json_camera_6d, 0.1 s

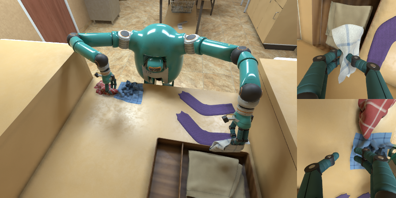R -244 -62 1028, 6 64 77, 21 -76 61, 37, tips 0 -27 145, 12 26 147, -12 26 146. L 386 186 693, -1 90 44, 0 -44 90, 1, tips 0 7 143, 12 -11 146, -12 -11 146. Base. Camera 878, -5 -64 -77
{"right": {"position": [-0.244, -0.062, 1.028], "rotation": [-0.977, -0.124, 0.175, 0.207, -0.762, 0.614], "gripper": 0.037, "thumb": [0.000, -0.027, 0.145], "index": [0.012, 0.026, 0.147], "middle": [-0.012, 0.026, 0.146]}, "left": {"position": [0.386, 0.186, 0.693], "rotation": [-1.000, -0.008, -0.007, -0.002, -0.445, 0.896], "gripper": 0.001, "thumb": [0.000, 0.007, 0.143], "index": [0.012, -0.011, 0.146], "middle": [-0.012, -0.011, 0.146]}, "base": [0.000, 0.000, 0.000]}

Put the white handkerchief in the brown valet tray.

{"right": {"position": [-0.244, -0.062, 1.028], "rotation": [-0.977, -0.124, 0.175, 0.207, -0.762, 0.614], "gripper": 0.036, "thumb": [0.000, -0.028, 0.145], "index": [0.012, 0.026, 0.147], "middle": [-0.012, 0.026, 0.146]}, "left": {"position": [0.401, 0.200, 0.693], "rotation": [-0.996, -0.036, 0.076, 0.084, -0.427, 0.900], "gripper": 0.000, "thumb": [0.000, -0.008, 0.134], "index": [0.012, 0.004, 0.139], "middle": [-0.012, 0.004, 0.139]}, "base": [0.000, 0.000, 0.000]}
